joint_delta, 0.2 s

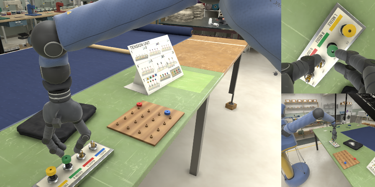R joints -52 133 41 99 -68 22 112, 774 -450 952, -1 0 -100, 92 38 -1, 26, tips 0 -25 176, 15 23 177, -15 24 178. Torso joints 616. Base. Camera 358 16 1422, 31 -85 -43, -94 -35 0

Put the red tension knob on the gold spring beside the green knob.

R528484463482499514321503t500499501i500503501m500501500 B500500500
